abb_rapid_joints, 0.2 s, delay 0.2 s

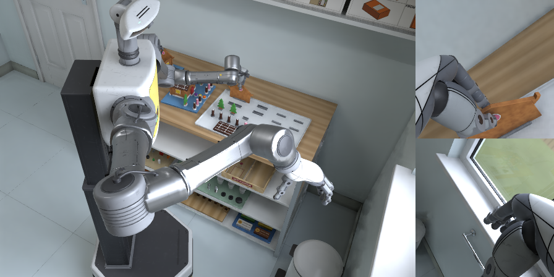R joints 78 108 -66 128 86 -61 46, 543 -444 495, 0 0 -100, 100 0 0, 104, tips 9 -10 133, 25 112 135, 7 113 135, -11 113 131. L joints 3 40 -2 98 3 -82 68, 528 603 96, 3 4 -100, -49 -87 -5, 0, tips 16 -38 135, 18 -59 136, 6 -47 81, -11 -43 71. Torso joints 843. Base. Camera 251 -1039 1265, 5 72 -69, 100 -3 4
T_ROB_R: MoveAbsJ [78.2,107.7,-65.9,127.6,85.7,-61.0,45.7], vmax, fine, tool0;
T_ROB_R: g_MoveTo 103.7;
T_ROB_R: Set_thumb [8.8,-9.9,133.1];
T_ROB_R: Set_index [24.9,112.3,134.9];
T_ROB_R: Set_middle [6.5,112.7,135.3];
T_ROB_R: Set_ring [-11.4,113.1,131.3];
T_ROB_L: MoveAbsJ [2.9,39.6,-2.1,98.3,3.3,-82.0,68.4], vmax, fine, tool0;
T_ROB_L: g_MoveTo 0.0;
T_ROB_L: Set_thumb [16.5,-38.3,134.8];
T_ROB_L: Set_index [17.7,-58.6,136.1];
T_ROB_L: Set_middle [6.3,-47.3,80.6];
T_ROB_L: Set_ring [-10.7,-43.2,71.0];
Set_torso [842.6];
Set_base [0.0,0.0,0.0];

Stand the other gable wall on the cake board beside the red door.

T_ROB_L: MoveAbsJ [3.1,40.0,-1.6,99.5,3.9,-83.5,67.9], vmax, fine, tool0;
T_ROB_L: Set_thumb [17.6,-50.7,130.4];
T_ROB_L: Set_index [19.6,-48.0,132.0];
T_ROB_L: Set_middle [6.8,-47.3,74.8];
T_ROB_L: Set_ring [-10.6,-43.3,66.2];
